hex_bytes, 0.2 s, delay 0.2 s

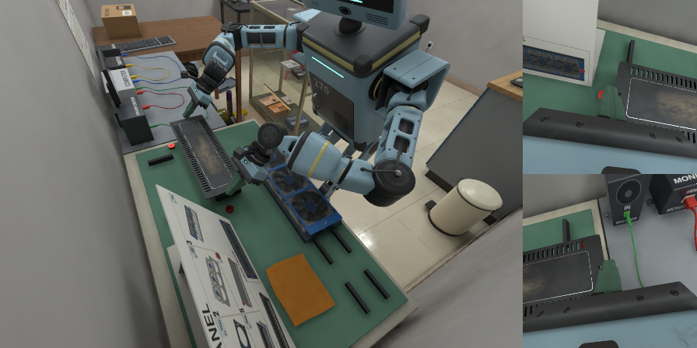R -270 566 808, -59 75 -30, -47 -2 88, 0. L -64 564 434, -57 75 -34, -49 2 87, 0. Base. Camera 1515, 4 75 67, 100 -5 0

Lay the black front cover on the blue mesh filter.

6E767270E800800800FEE6EA66670A800800800FFB800800800
